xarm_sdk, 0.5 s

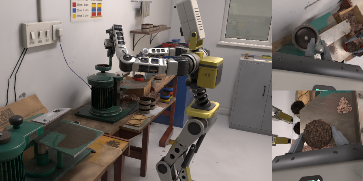R 456 -76 977, -17 62 -77, 96 27 0, 75. L 575 131 1155, 42 -32 -85, -60 -80 0, 17. Base. Camera -475 1751 1518, 44 -85 -30, -88 -48 5
right.set_servo_cartesian([455.5, -76.3, 976.7, 179.6, -40.0, 105.7])
right.set_gripper_position(578)
left.set_servo_cartesian([574.7, 130.9, 1155.5, 180.0, -31.7, -36.9])
left.set_gripper_position(132)
base.move(0.0, 0.0, 0.0)

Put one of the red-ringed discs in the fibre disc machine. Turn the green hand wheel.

right.set_servo_cartesian([456.1, -75.5, 976.4, 179.7, -40.0, 105.7])
right.set_gripper_position(533)
left.set_servo_cartesian([596.2, 105.7, 1155.4, 180.1, -32.1, -37.6])
left.set_gripper_position(442)
base.move(0.2, 0.0, 0.0)
